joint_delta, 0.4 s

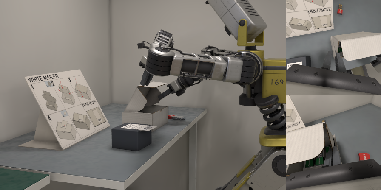R joints 99 42 -110 135 -151 86 106, 461 -136 889, 83 -3 -56, -5 -100 -1, 2. L joints 97 39 -75 115 -101 88 52, 458 88 980, 46 -18 -87, -40 -92 -2, 14. Torso joints 297. Base. Camera -100 1567 1143, 36 -92 -14, -93 -36 -1

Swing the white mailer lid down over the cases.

R500500500500499500501498 L502344493203584506194500
